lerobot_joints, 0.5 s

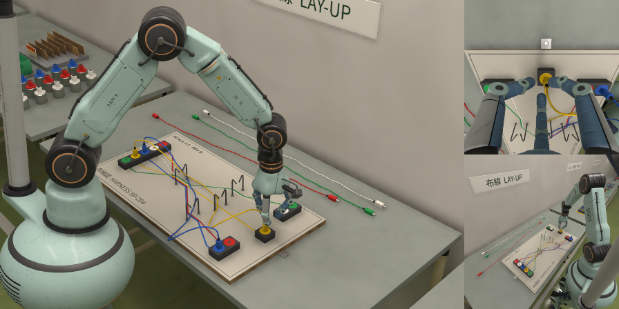R joints 40 27 109 7 38 165, 347 -305 72, 0 -1 -100, -86 51 -1, 26, tips 0 -21 146, 18 10 147, -18 10 147. Torso joints 291. Base. Camera -582 -1177 1044, 57 63 -52, 73 -68 -1
{"j1.pos": 40.3, "j2.pos": 26.8, "j3.pos": 109.4, "j4.pos": 7.0, "j5.pos": 38.4, "j6.pos": 165.1, "grip.pos": 18, "thumb_x.pos": 0.0, "thumb_y.pos": -21.0, "thumb_z.pos": 146.3, "index_x.pos": 18.2, "index_y.pos": 10.5, "index_z.pos": 146.9, "middle_x.pos": -18.3, "middle_y.pos": 10.3, "middle_z.pos": 146.7, "t1.pos": 291.3, "forward.pos": 0.0, "left.pos": 0.0, "turn_left.pos": 0.0}

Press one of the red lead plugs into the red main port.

{"j1.pos": 34.8, "j2.pos": 19.0, "j3.pos": 105.9, "j4.pos": 5.7, "j5.pos": 48.3, "j6.pos": 164.0, "grip.pos": 18, "thumb_x.pos": 0.0, "thumb_y.pos": -20.9, "thumb_z.pos": 146.3, "index_x.pos": 18.7, "index_y.pos": 11.0, "index_z.pos": 146.9, "middle_x.pos": -18.6, "middle_y.pos": 10.6, "middle_z.pos": 146.6, "t1.pos": 291.4, "forward.pos": 0.1, "left.pos": 0.1, "turn_left.pos": 0.0}
